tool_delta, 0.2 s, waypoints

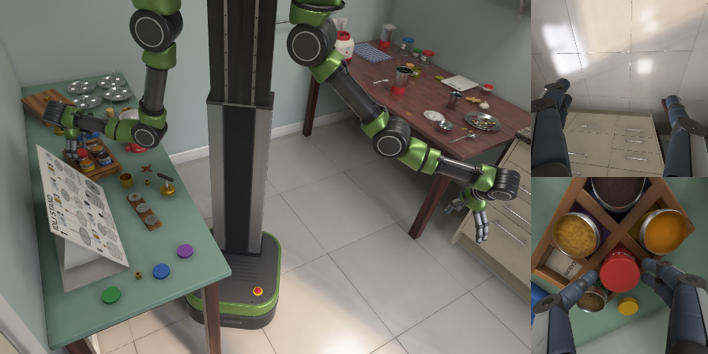R -706 939 1177, -3 100 -1, -5 -1 -100, 60, tips 0 -39 145, 12 37 146, -12 38 146. L 741 885 821, 13 99 -7, -37 11 92, 126, tips 0 75 145, 12 -74 147, -12 -74 147. Base. Camera 1012, 4 66 75, 100 -6 0

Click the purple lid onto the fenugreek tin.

R502503476500500498501t500500500i500500500m500500500 L500500500 B500500500
